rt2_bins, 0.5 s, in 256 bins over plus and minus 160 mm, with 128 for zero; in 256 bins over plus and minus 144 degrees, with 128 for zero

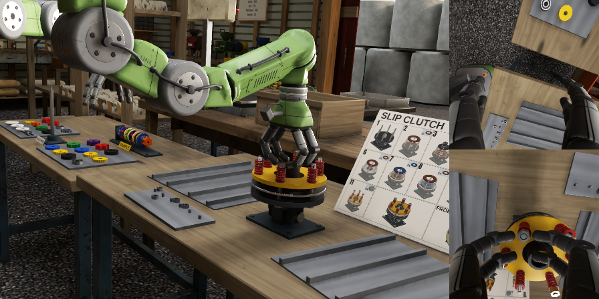R 503 -351 978, 0 0 -100, 25 97 -1, 24, tips 18 -20 131, 18 20 131, -18 19 131, -18 -19 131. L 645 348 1035, 0 0 -100, 100 -3 0, 126, tips 19 74 147, 18 -74 147, -18 -74 146, -18 74 147. Base. Camera -482 -799 1250, 83 52 -22, 54 -84 6

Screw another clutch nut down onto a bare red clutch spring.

0 123 141 128 128 128 181 206 128 128 128 128 128 128 128 128 128 128 128 128 128 128 128 128 128 128 0 128 128 128 128 128 128 128 128 128 128 128 128 128 128 128
